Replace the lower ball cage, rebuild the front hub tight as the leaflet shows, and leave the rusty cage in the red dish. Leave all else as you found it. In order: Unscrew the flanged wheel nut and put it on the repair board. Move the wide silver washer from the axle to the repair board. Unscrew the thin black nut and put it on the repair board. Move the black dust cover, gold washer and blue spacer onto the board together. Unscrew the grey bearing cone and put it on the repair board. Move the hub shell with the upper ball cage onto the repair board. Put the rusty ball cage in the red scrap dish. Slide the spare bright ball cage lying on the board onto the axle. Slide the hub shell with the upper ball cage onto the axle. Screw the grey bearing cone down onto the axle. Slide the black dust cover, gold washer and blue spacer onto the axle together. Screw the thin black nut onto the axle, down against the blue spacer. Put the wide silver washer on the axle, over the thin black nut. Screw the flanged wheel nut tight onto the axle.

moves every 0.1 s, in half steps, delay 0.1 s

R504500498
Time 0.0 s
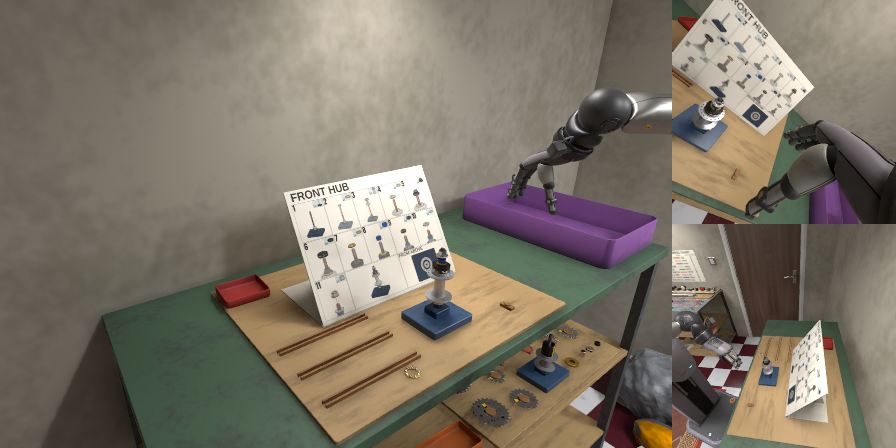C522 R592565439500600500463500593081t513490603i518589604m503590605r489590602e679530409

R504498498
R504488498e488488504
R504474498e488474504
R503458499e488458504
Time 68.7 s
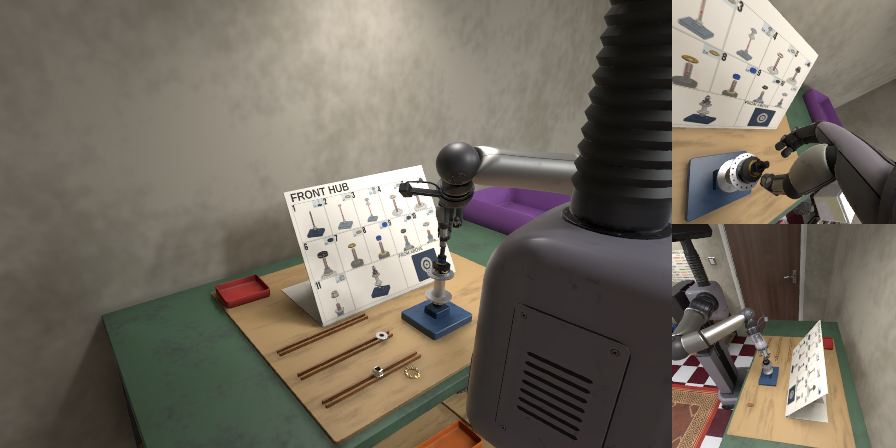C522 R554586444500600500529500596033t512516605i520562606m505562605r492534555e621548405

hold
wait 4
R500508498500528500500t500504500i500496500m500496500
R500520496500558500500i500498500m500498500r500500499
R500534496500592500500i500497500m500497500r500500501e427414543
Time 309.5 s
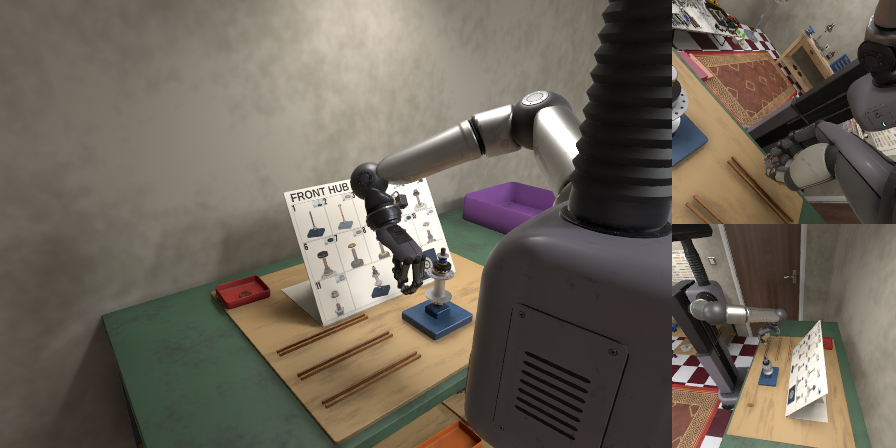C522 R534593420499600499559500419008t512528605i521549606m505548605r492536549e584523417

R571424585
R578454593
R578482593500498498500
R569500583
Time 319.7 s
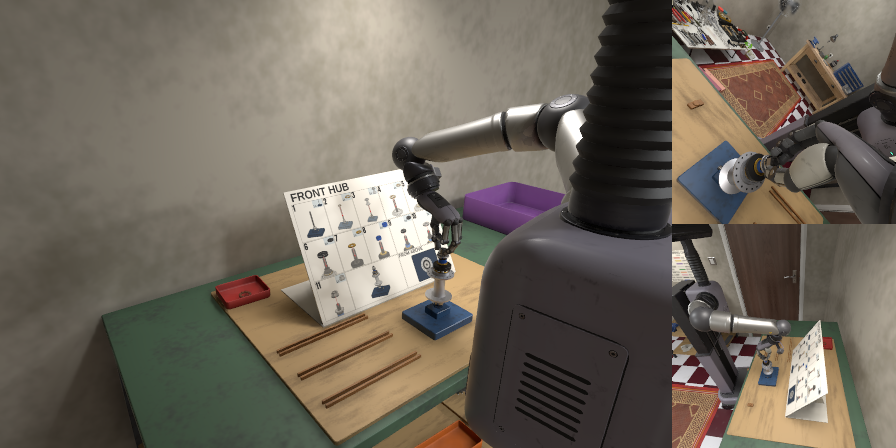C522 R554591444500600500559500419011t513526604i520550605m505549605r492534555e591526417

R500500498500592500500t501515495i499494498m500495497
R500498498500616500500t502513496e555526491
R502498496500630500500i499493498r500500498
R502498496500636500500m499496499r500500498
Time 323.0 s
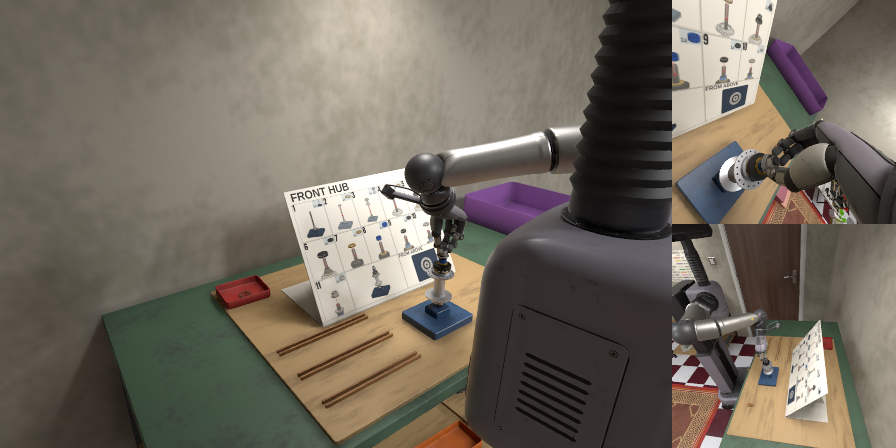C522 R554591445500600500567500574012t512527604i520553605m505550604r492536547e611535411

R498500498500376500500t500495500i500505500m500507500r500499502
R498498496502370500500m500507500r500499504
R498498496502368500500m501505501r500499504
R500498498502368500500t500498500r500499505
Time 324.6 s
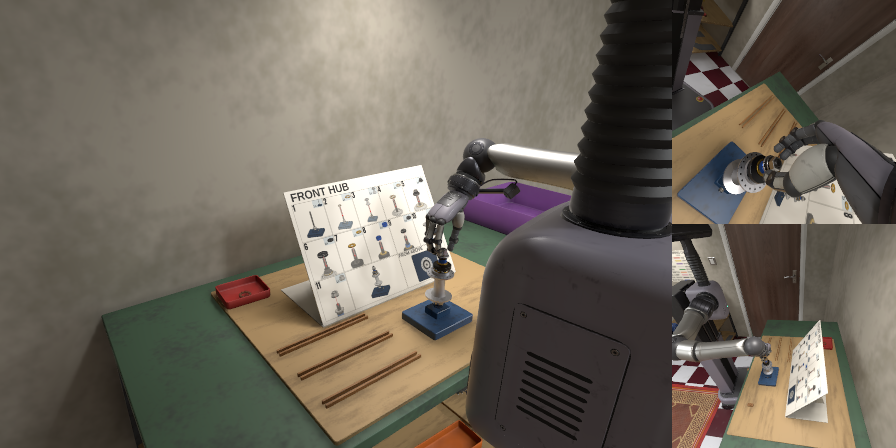C522 R555591444501600500427500432024t512521604i520558605m506558605r492534555e617542407

R496496498500368502500
R494498498500368502500
R494498498500366502500
R496498498500366500500
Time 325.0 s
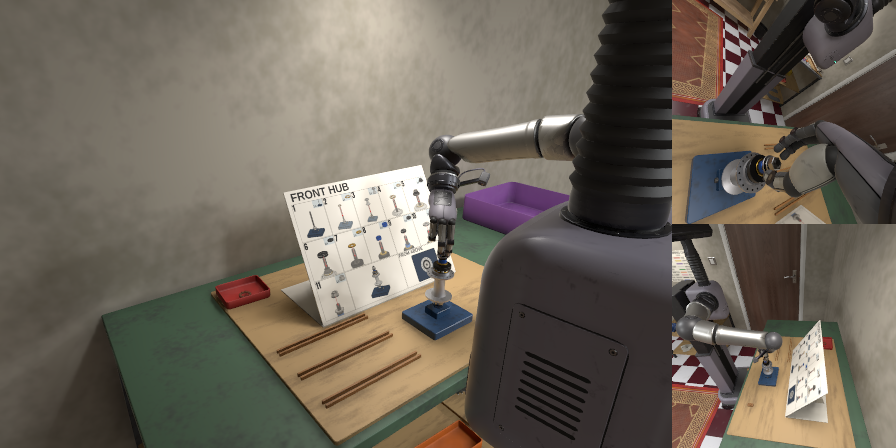C522 R555591445500600500495500400024t512521604i520558605m506558605r492534555e599529415

R498498498500366500500
R498498496498390500500
R498498496498432500500
hold
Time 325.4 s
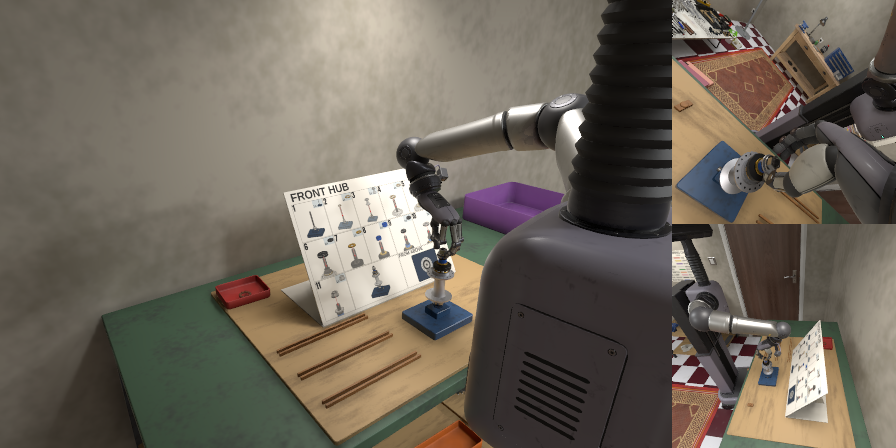C522 R554591444500600499557499418024t512521604i520558605m506558605r492534555e591525417

hold
hold
R500498498
Rt500504500i500496500m500496500
Ri500495500m500495500
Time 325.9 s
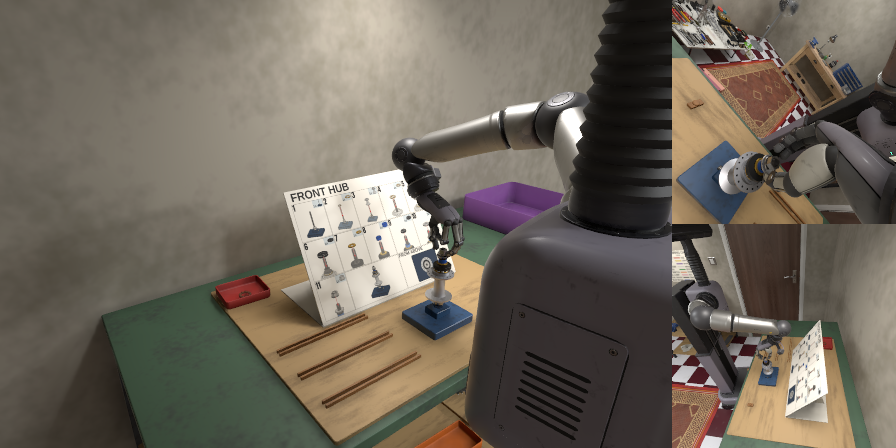C522 R554591444500600499560499420024t512521604i520558605m506558605r492534555e590525417

Rt500504500i500495500m500495500
Rt500504500i500495500m500495500
Ri500495500m500495500
Rt500499500i500495500m500495500
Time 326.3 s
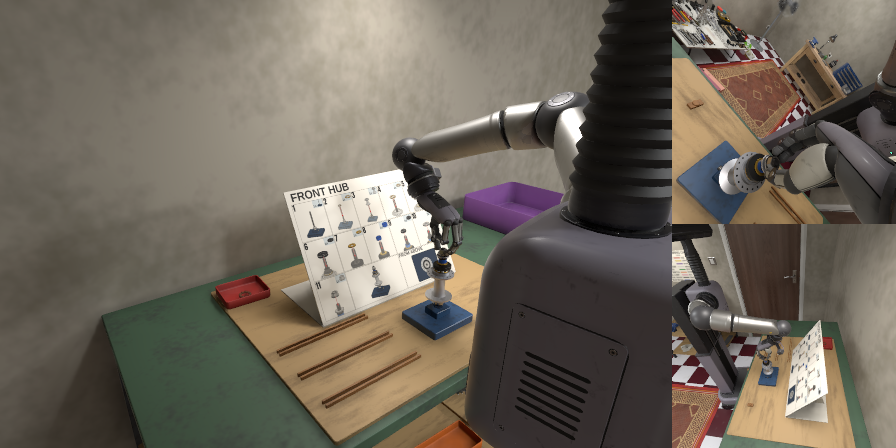C522 R554591444500600499560499420013t512525604i520551605m506551605r492534555e590525417

R500498498502498500500i500494500m500499500
Rt501504499i500498499m500498499
R498500498500504500500t501510497i499496498m499496497r500500498
R498500498500528500500t501511497m499495497
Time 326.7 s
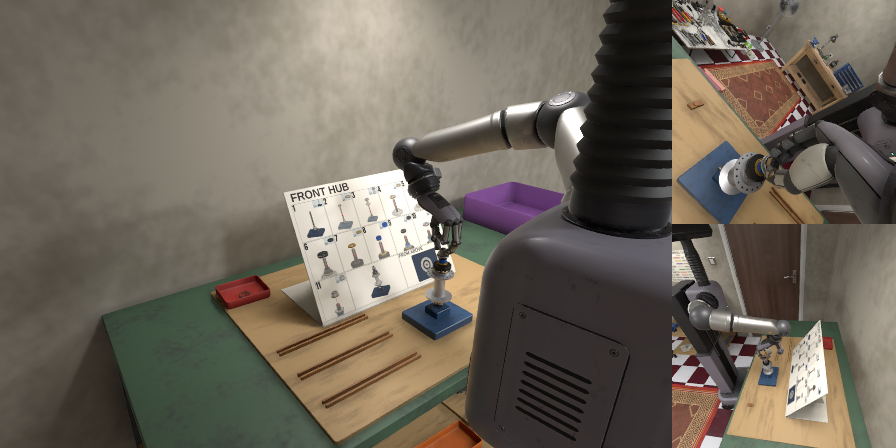C522 R555591444500600500560500420011t513525604i520548606m506550606r492534555e591525417

R498500498500558500500r500500497
R500498498500592500500i499496498e536522496
R500498498500616500500r500500498
R500498498500630500500r500500498
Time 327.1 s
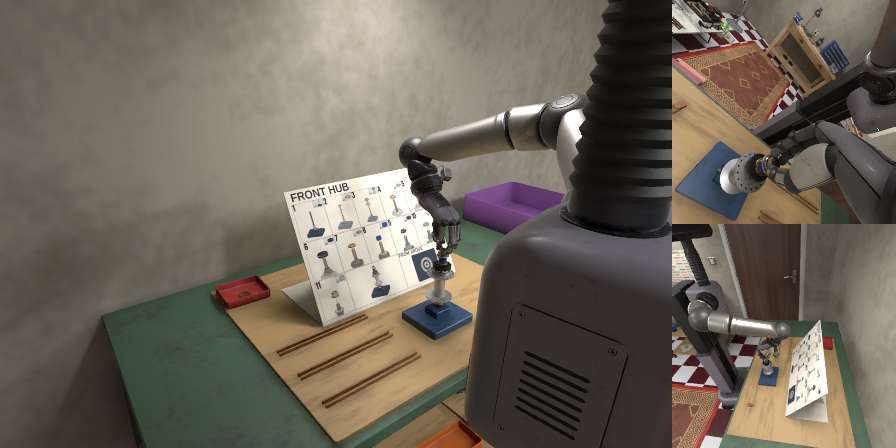C522 R554591445500600500528500404009t512527604i520548605m505549605r492534552e595527416

R500498498500636500500
R500498498500636500500t501509498i499495499m500494498r500500498
R500498498500638500500t502511497m500493497r500500498
R498500496498636500500t502512497i498494498m500492497
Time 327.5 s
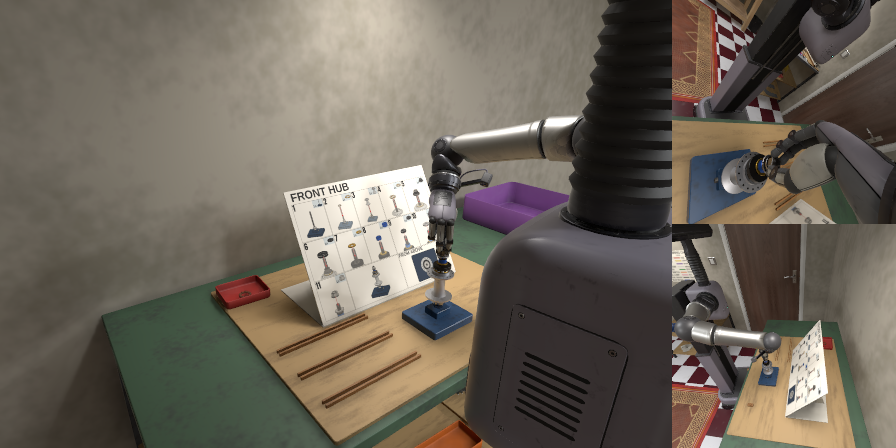C522 R555591445500600501453501412009t512528604i520548605m505550605r492534550e612535410

R496500496498636502500m500491496r500501498e597660428
R496500498500636502500t502510497m500490496
R500500500502640500500t502513496i499495498m500492497
R500498500502640500500
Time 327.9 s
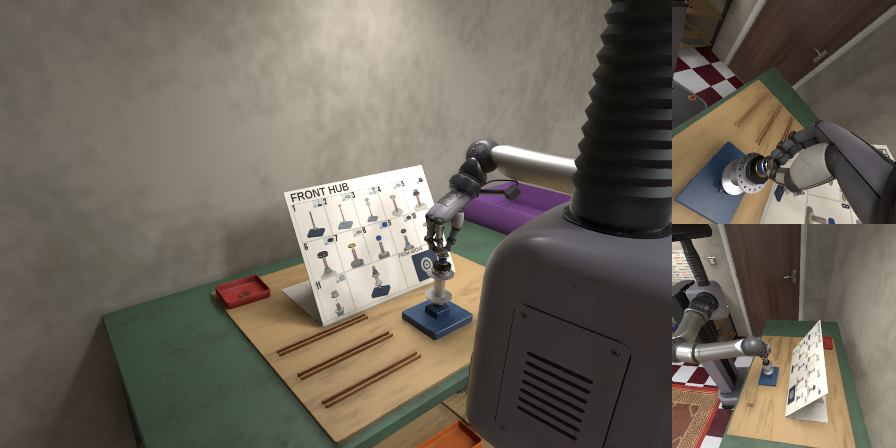C522 R554591444500600499404500471008t512527604i519547605m505549605r492535548e626560398

R500500500502640500500m500493497r500501499e532570432
R502500500502638500500
R502500500502638500500e514524467
R500500498502638500500
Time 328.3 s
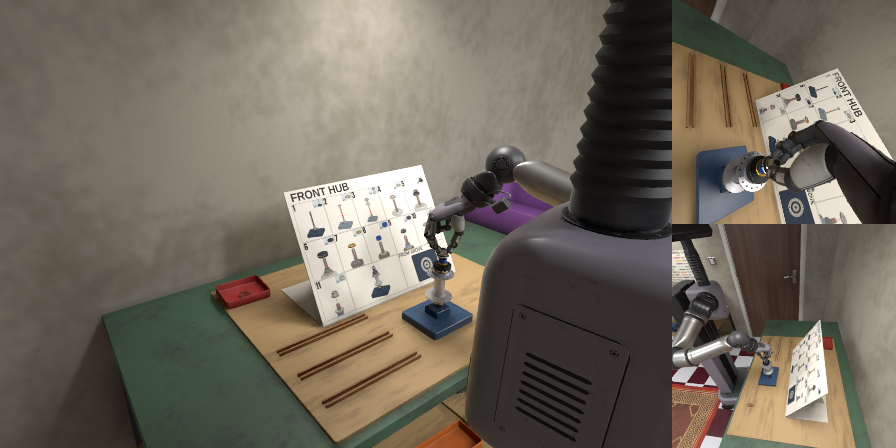C522 R554591444501600499413501550008t512528604i520547605m506550605r492536547e630568389

R500500498502638500500
R500500498502638500500
R500500498502638500500
R500500498502638498500
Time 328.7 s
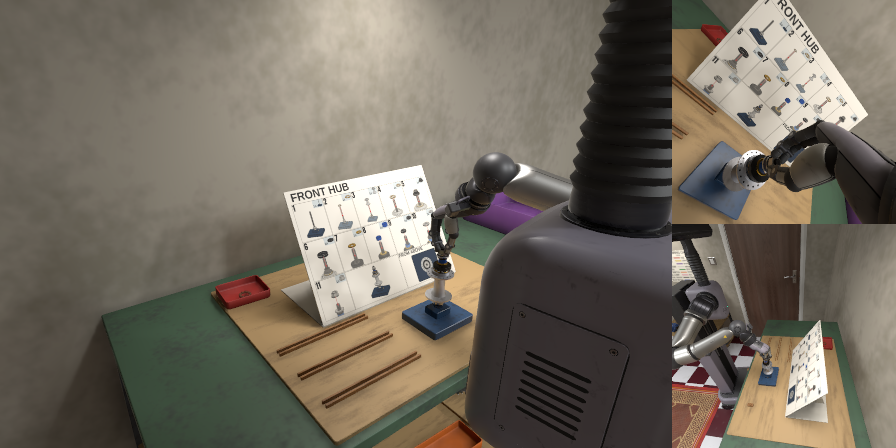C522 R554591444500600499475501597008t512529604i520548605m506551605r492536547e628561395

R500500498502638498500
R502500498502638496500
R502498496502630496500e394360565
R500498496502594494500
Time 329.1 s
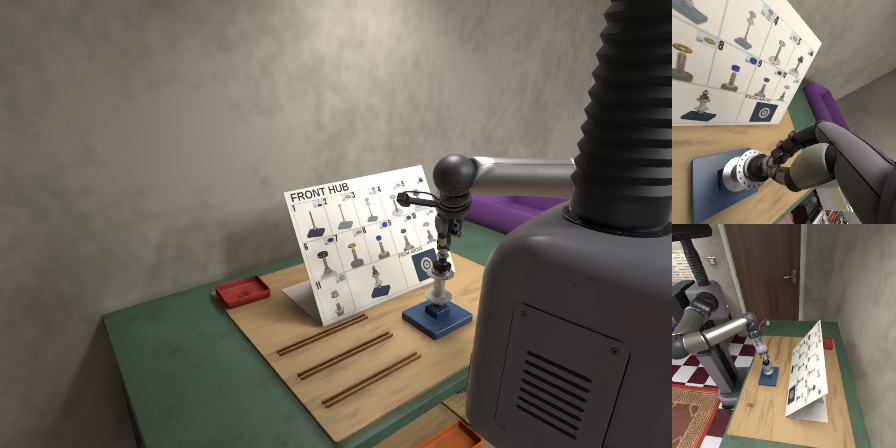C522 R554591445499600499552502585008t513528604i520548605m506550605r492536547e614538409

R500498496502552496500
Rt501511496m499491496
hold
hold
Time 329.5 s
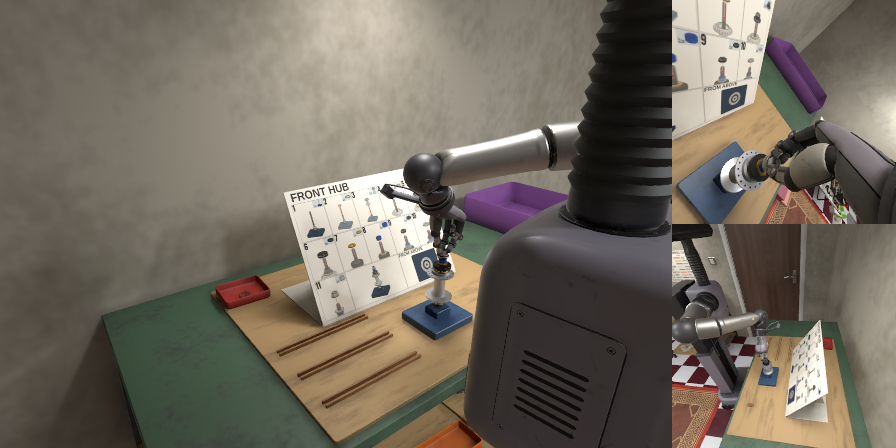C522 R554591445500600500576500565008t513528604i520548605m505550605r492536547e608531412

hold
R500498496500498500500t500506498i500497499m500496498
R500498496500490500500t500500501i500499500m501500500
R500498496500454500500t500498500i500502500m500502500
R500498496500414500500t500497500i499503500m500503500
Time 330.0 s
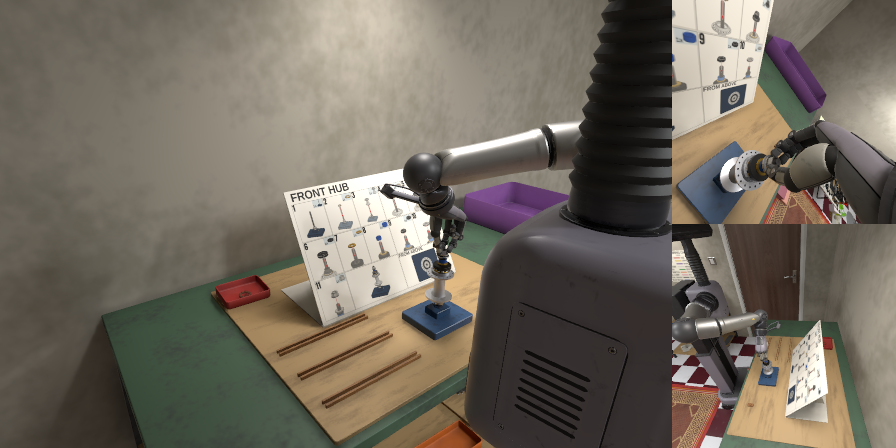C522 R554591445500600500575500567010t513527605i520549605m506551605r492536547e610532411

R500498496500384500500t500497500i499504500m500504500
R500498496502370500500t500495500i500507500m500506500r500499502e595674420
R498498498502368500500i500507500r500499504
R498498500504368500500i500505500r500498506
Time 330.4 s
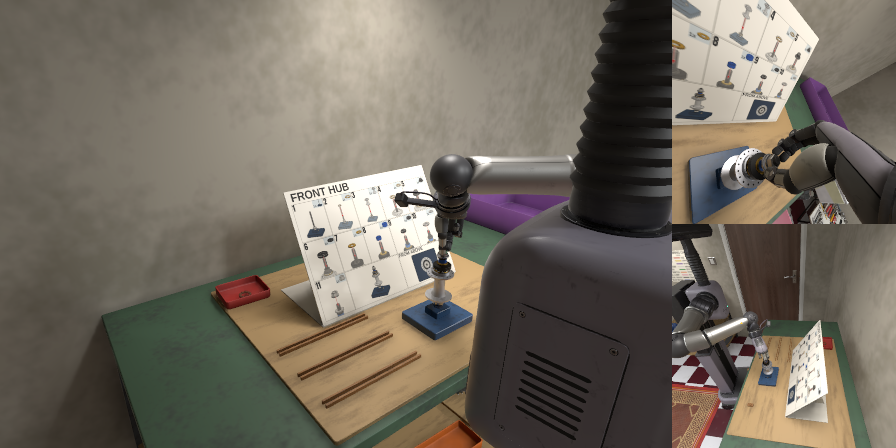C522 R554591444500600498519502598020t513523604i520555605m506556605r492535548e625557400

R500498500504368500500i500502500r500499505
R502498500504368500500r500499504
R502498500502366500500r500500503e512536463
R500498502502366500500
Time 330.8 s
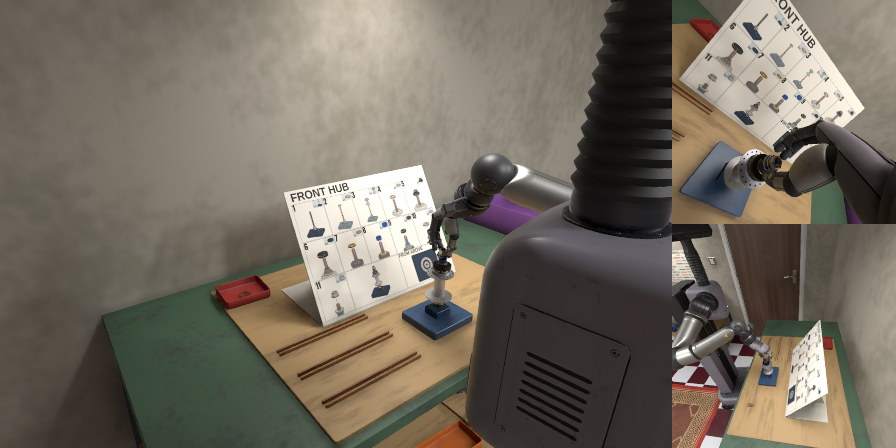C522 R554591444500600499445501584024t513521604i520558605m505558605r492534554e630570389

R498498502502366502500e491494515
R498498502502368502500
R498498500502366502500
R498498500500366502500
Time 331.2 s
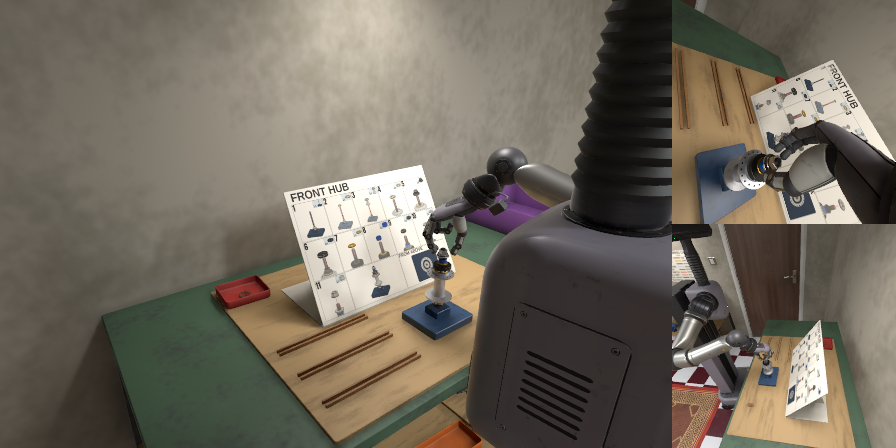C522 R555592444501600500402501522024t513521604i520558605m505558605r492534555e628566393

R498496498500366502500
R498496498500368502500
R498496500500368502500e421348573
R498496500500368502500
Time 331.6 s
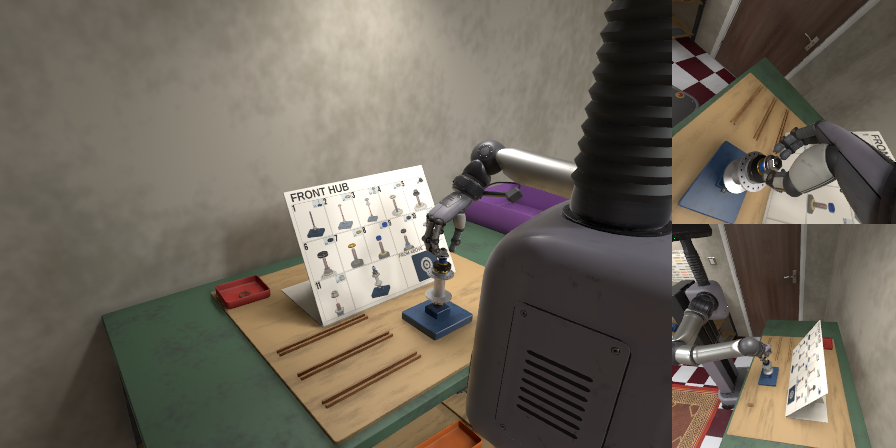C522 R555592444501600500415500447024t513521604i520558605m505558605r492534555e620545406

R496498500500368502500
R494498498500368502500
R494498498500366502500
R496498498500366500500
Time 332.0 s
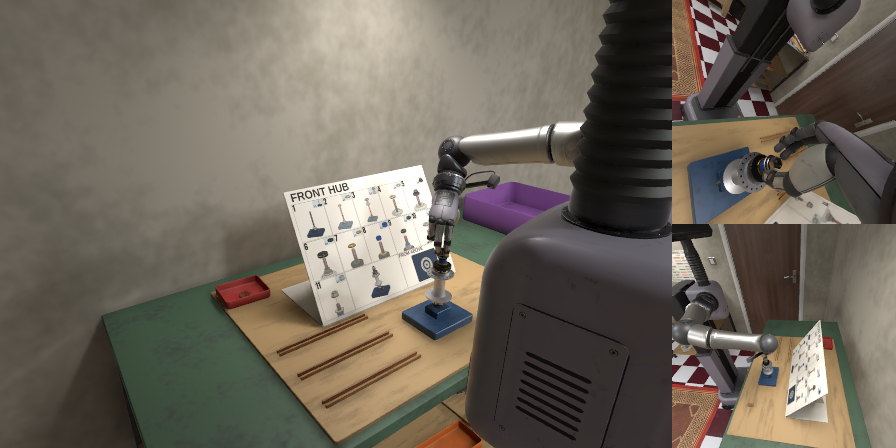C522 R555592445500600500476500403024t513521604i520558605m505558605r492534555e602530414

R498498498500366500500
R498498496498374500500
R498498496498410500500e470490506
hold
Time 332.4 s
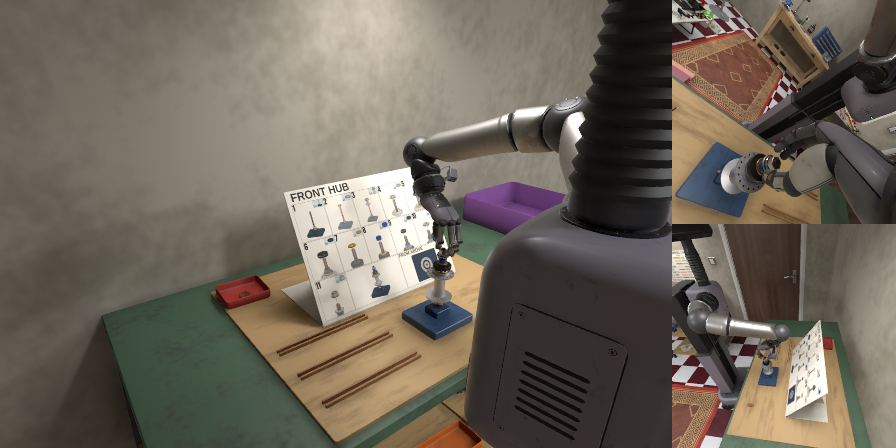C522 R554592444500600500549500413024t513521604i520558605m505558605r492534555e591526417

R500498498
hold
hold
hold
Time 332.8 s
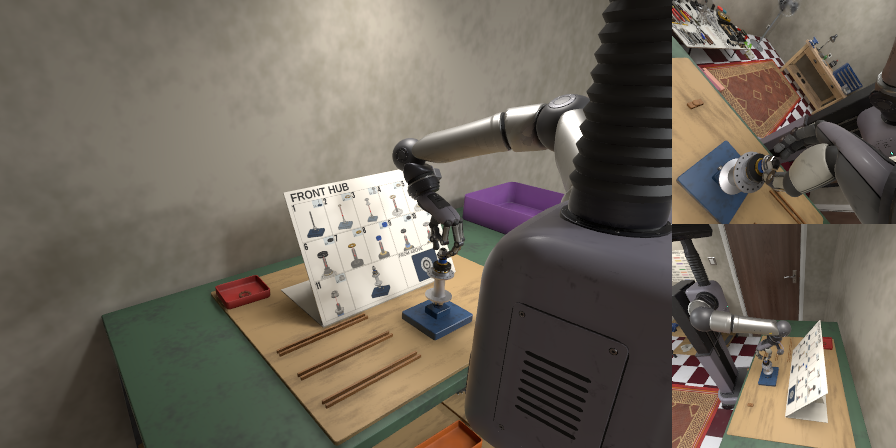C522 R554591444500600499560500420024t513521604i520558605m505558605r492534555e591526417

Rt500505500i500495500m500495500
R500498498502498500500
Ri500495500m500495500
R500498498500500500500t500504500i500495500m500495500
Rt500499500i500495500m500495500
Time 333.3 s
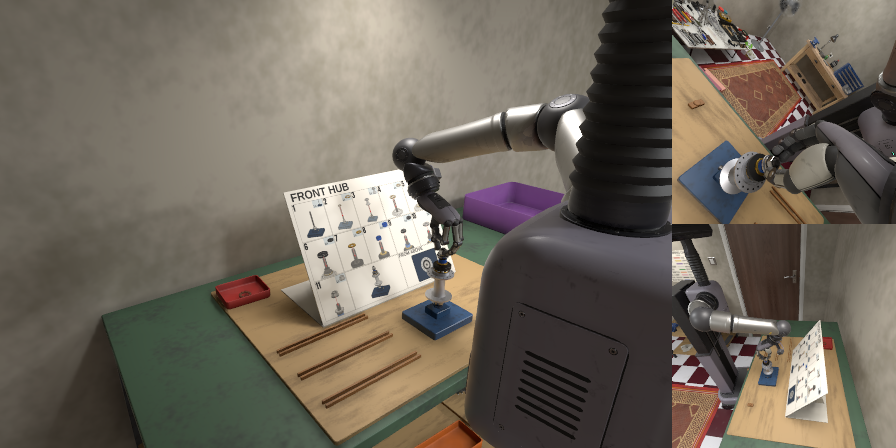C522 R554591445500600500561500420016t513525605i520553605m505553605r492534555e591526417

Ri500495500m500495500
Ri500495500m500495500
R500500498500504500500t500501500i500497500m500499500
R498500498500528500500t500507499i499498499m500498499
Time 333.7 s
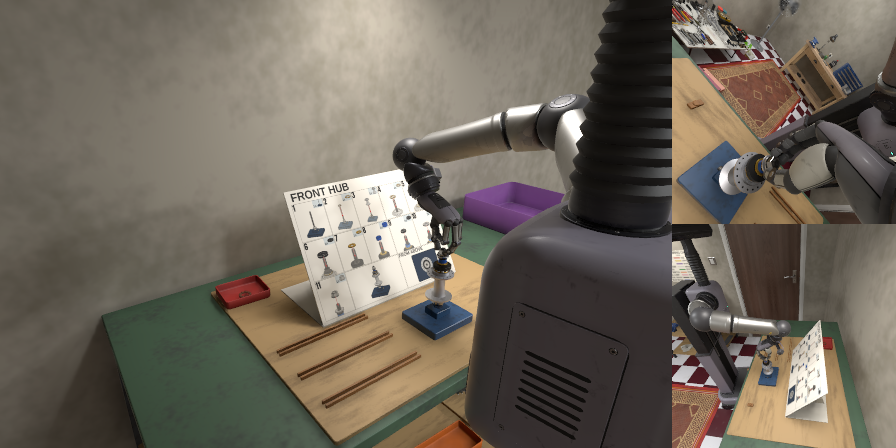C522 R555591444500600499560500420012t513523605i520548606m505548606r492534555e591526417

R498500500500558500500t501513497i499496498m499496497r500500498
R498500500500592500500t501516495i499494497m499493496
R500500498500616500500t502512496i499495498m499494497r500500497
R500498498500630498500t502508497m500495498
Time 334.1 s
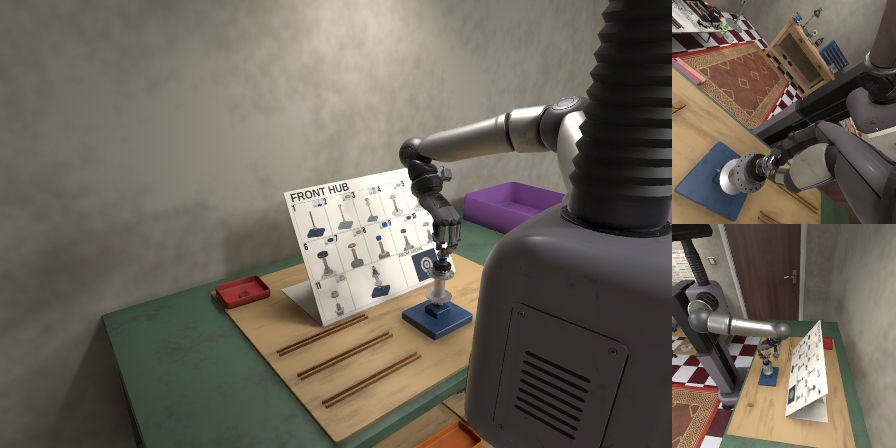C522 R554591445500600500528500404009t512527604i520548605m505548605r492534554e595528416

R500498498500634498500t502509497r500500498
R500498498500636500500t501511497i499495498m500493497r500500498e607556461
R500500498500636500500t500511497i499494498r500500498
R498500498500636502500m500491496r500500498
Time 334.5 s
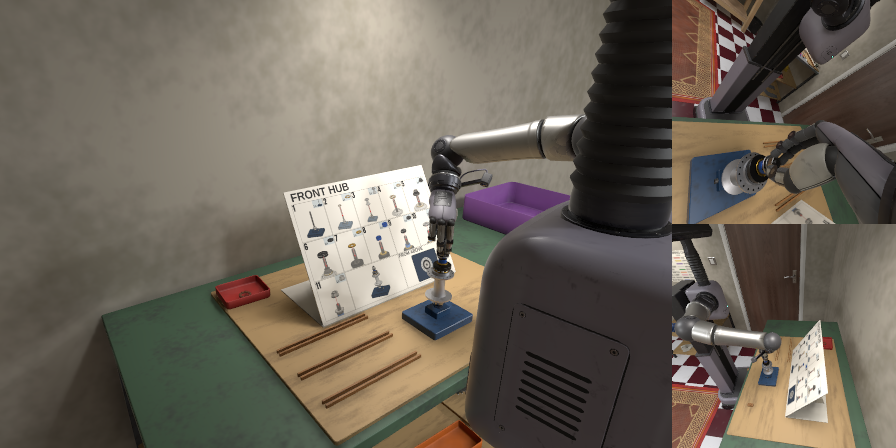C522 R555591444500600500453500412008t513528604i520547605m505549605r492534551e612535410

R496500498500636502500r500500498e597652428
R496500500500638502500m500491496r500501498
R500500502500640500500i499497498
R500500502500640500500e541598422
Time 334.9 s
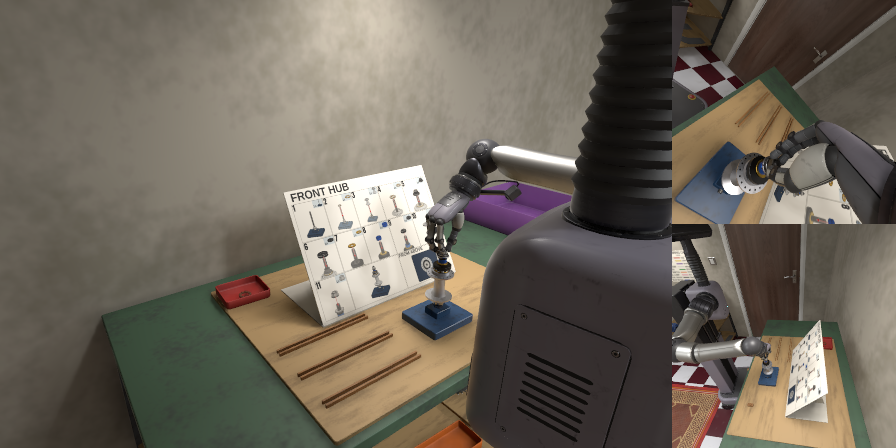C522 R554592444500600500404500472008t512527604i520546605m506549605r492534549e626559398

R502500500502640500500t502512496r500501499
R502500500502638500500e524548445
R502500500502638500500
R502500500500638500500
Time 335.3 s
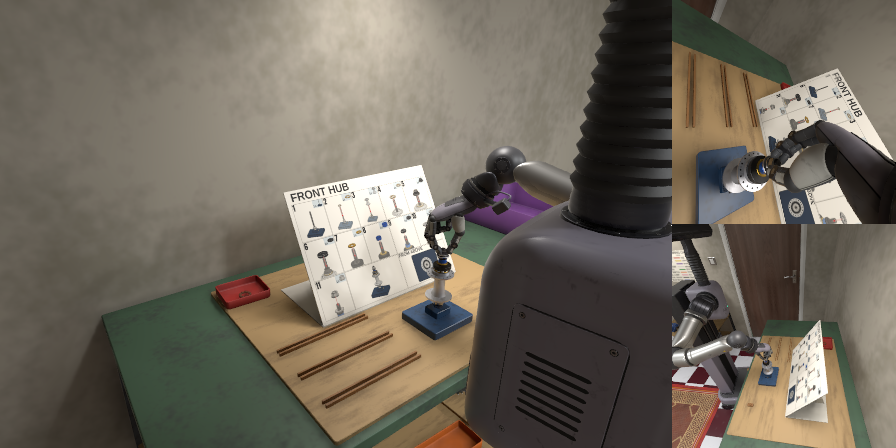C522 R554592444500600500413500550008t513528604i520547604m506550605r492536548e630568389

R502500500500638500500
R502500498502638500500t500510497i499494499m499492497r500501499e479452549
R500500498502638498500
R500500498502638498500
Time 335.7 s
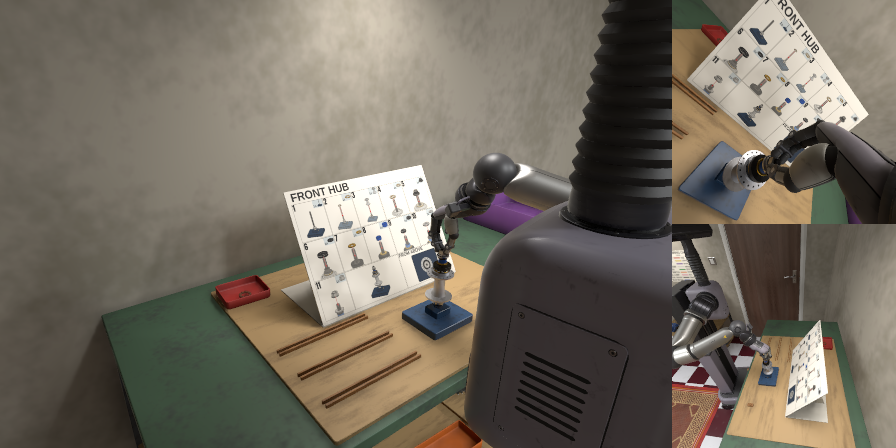C522 R554592444500600499475501597008t514529604i520548605m506550605r492536547e628561395

R502500498502638498500
R504500498502638496500
R504500496502632496500
R502498496502594496500m499490496
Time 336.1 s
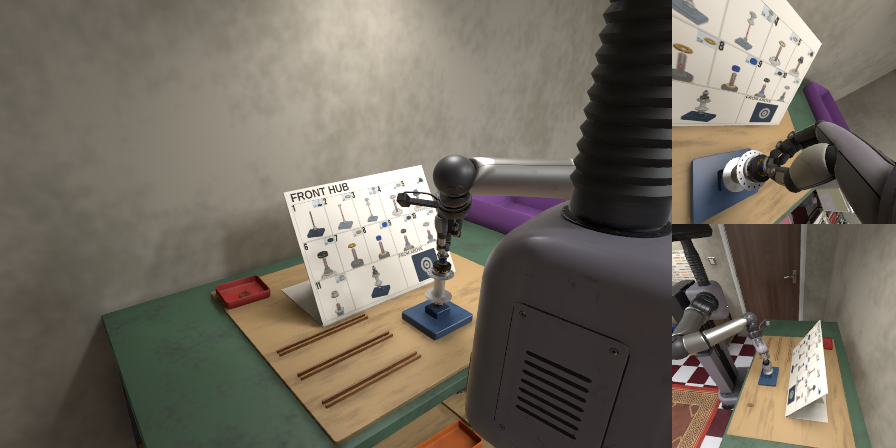C522 R554592445499600499552501586008t513528604i520547605m506549605r492537547e614538409

R502498494500552496500
hold
hold
R500498494500500498500
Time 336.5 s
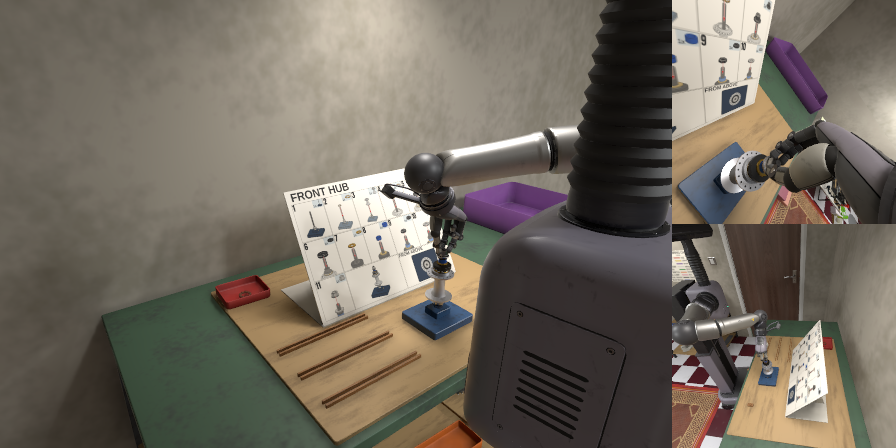C522 R554592445500600500576500565007t514528604i520547605m505549605r492537547e608533412

hold
hold
Rt499506498i499498499m500496498
R500500494500490498500t500499500i500499500m500499500
R500500496500454498500t500498500i500501500m500501500
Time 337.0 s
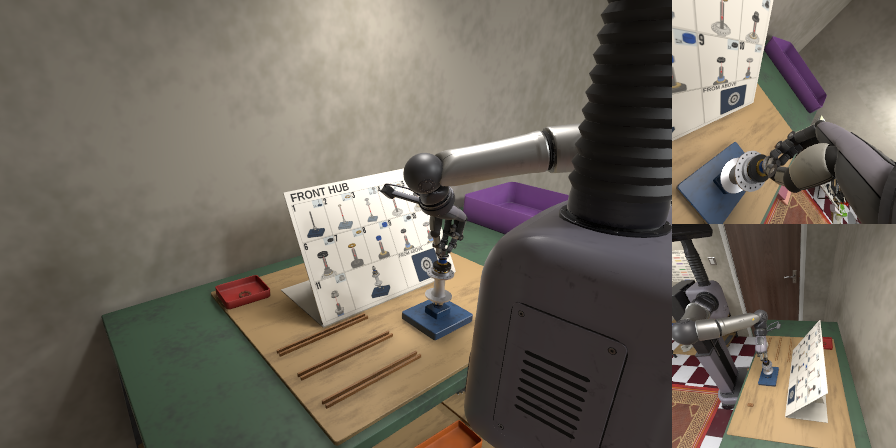C522 R554592445500600500576500565009t514527604i520547605m505549605r492537547e608533412

R502500496498414500500t500497500i500503500m500503500
R500500496498384500500t500496500i500504500m500504500
R500498496500370500500t499494500i500509499m500509500r500499502
R498498496502366500500i500509499m500507500r500499504
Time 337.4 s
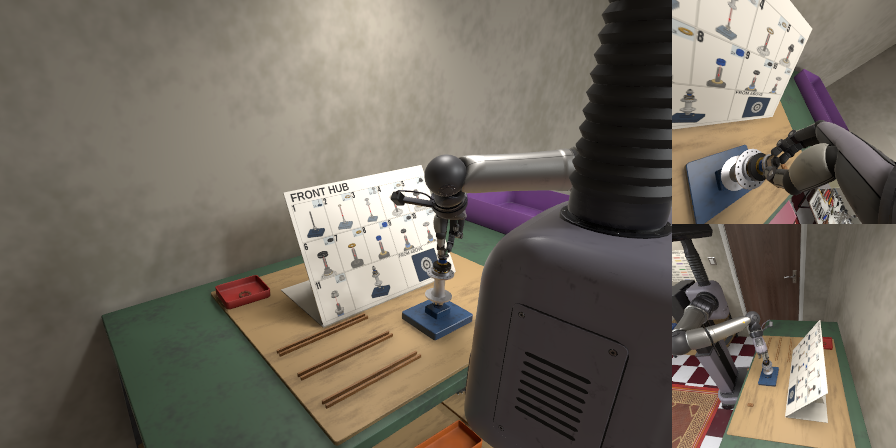C522 R555592444500600498529502596018t514523604i520553605m505554605r492536547e622549404

R498498498504366500500t499499500i499508499m500504500r500499504
R500498500504368500500i499503500r500499505
R500498500504368500500t499501500i500499501r500499504
R502498502504368500500r500499504
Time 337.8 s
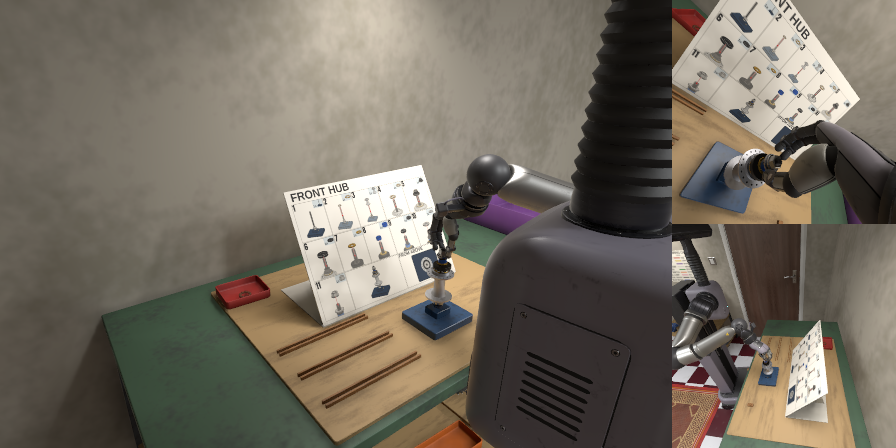C522 R554592444500600498453501588025t513521604i520559605m505558605r492535553e629568390

R500498502504368502500e503510490
R500498500502366502500
R498498500502366502500e481474539
R496496500502366502500
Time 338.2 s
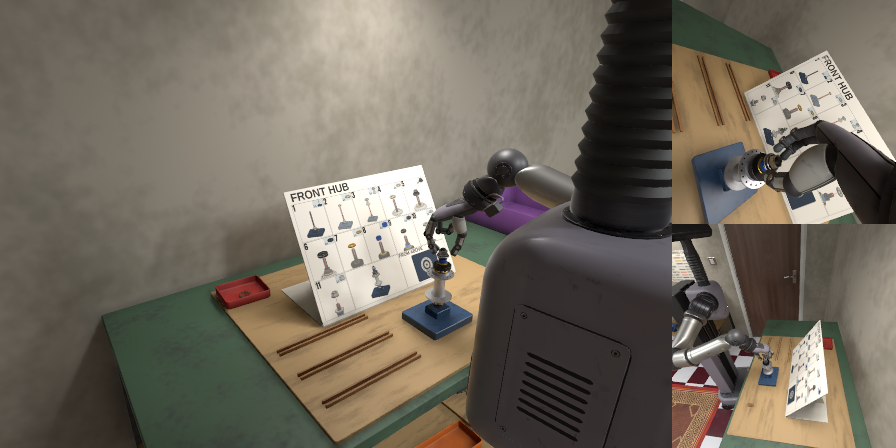C522 R555592444501600499405501531024t513521604i520558606m505558605r492534555e629568391

R496496500500366502500
R496496500500366502500
R498496498500366502500
R500496500500368502500
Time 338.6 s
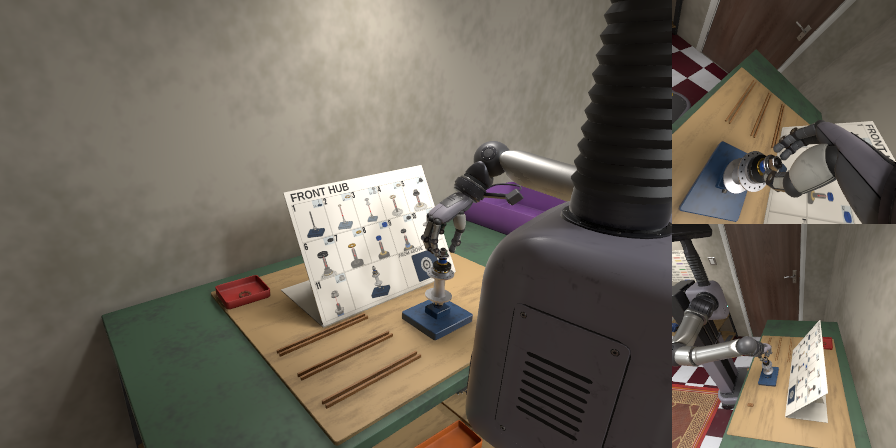C522 R555592444500600499411500455024t513521604i520557606m505558605r492534555e623552403

R500496500500368502500
R498496500500368502500
R494498498500368502500
R494498498500368502500
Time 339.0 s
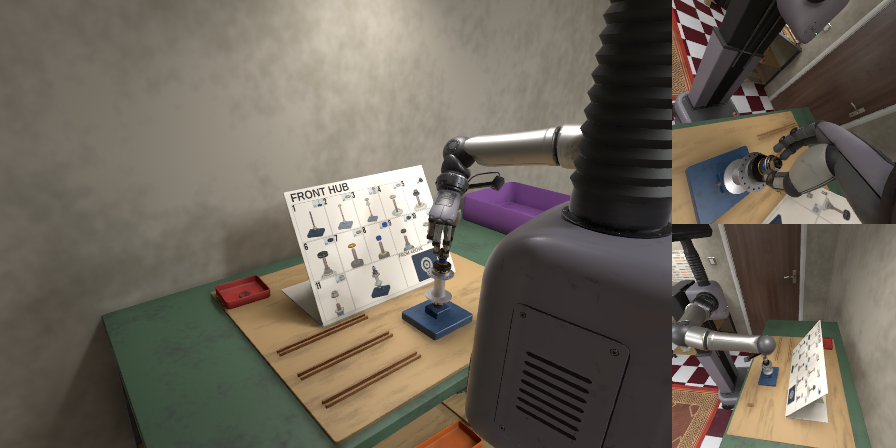C522 R555592445500600500467500406024t513521604i520557606m505558605r492534555e605531413

R496500498500368500500
R498498496500366500500
R498498496500374500500
R498498496500410500500
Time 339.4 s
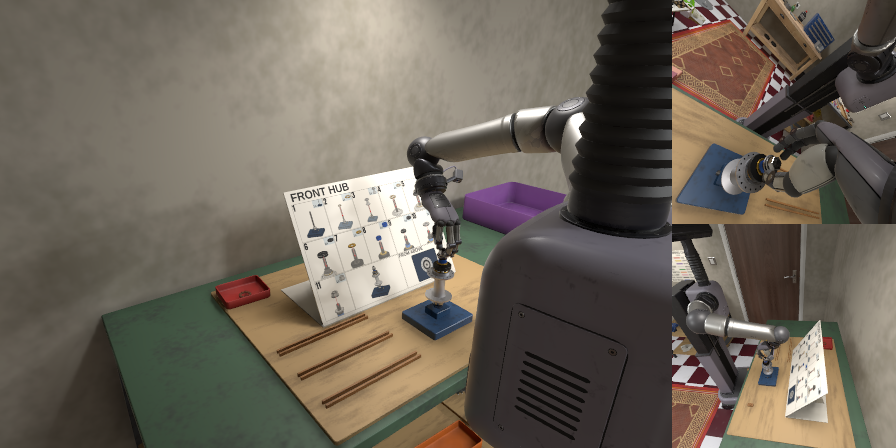C522 R555592445500600500542500409024t513521604i520557606m505558605r492534555e592526416

R500498498500452500500
Re498502502
hold
hold
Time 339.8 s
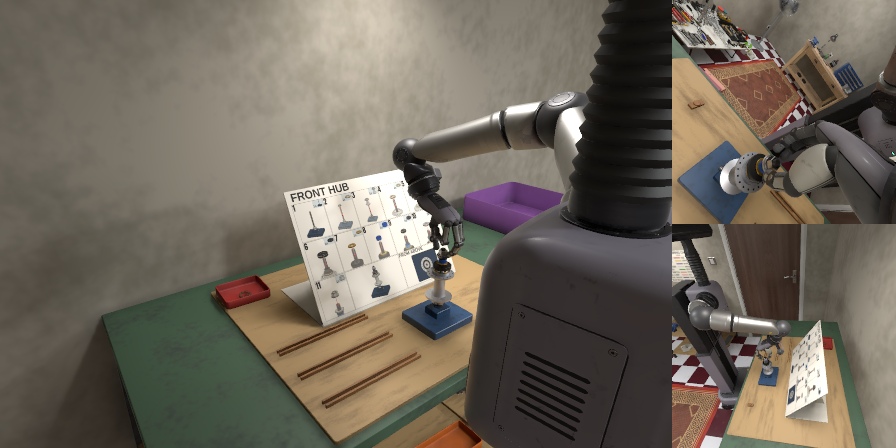C522 R555592445500600500560500420024t513521604i520557606m505558605r492534555e591525417

hold
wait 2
R498498498t500503500i500495500m500496500
Rt500504500i500494500m500495500
Ri500494500m500495500
